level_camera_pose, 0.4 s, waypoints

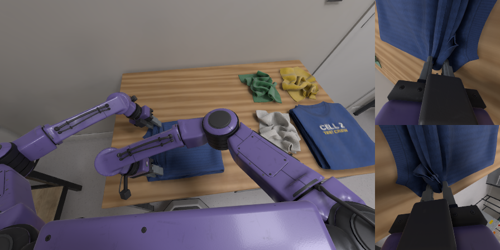R -124 618 161, 50 86 6, 86 -51 10, 27. L -151 619 385, 51 86 6, -85 51 -11, 27. Base. Head -4 58. Camera 1482, 0 85 53, 100 0 0
R469655290550586506586449510027 L462655346551586506415551489027 B500500500 E500500

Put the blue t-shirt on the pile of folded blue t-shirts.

R466655290542590505590457511032 L459655346543590505410543488032
